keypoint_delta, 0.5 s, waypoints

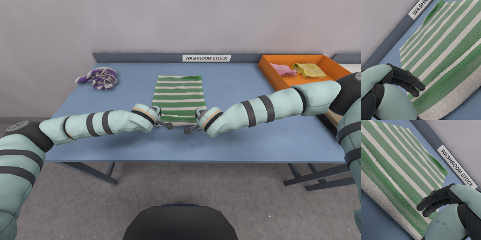R 82 443 322, 0 99 13, -3 -13 99, 54, tips 13 6 104, 18 73 105, 3 73 105. L -101 442 334, 0 99 12, 3 12 -99, 54, tips 13 -6 104, 18 -73 105, 3 -73 105. Base. Head 0 40. Camera 1278, 0 80 60, 100 0 0

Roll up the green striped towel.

R500518498501501496500500505t500500500i500500500m500500500 L500518499499501495499500504t500500500i500500500m500500500 B500500500
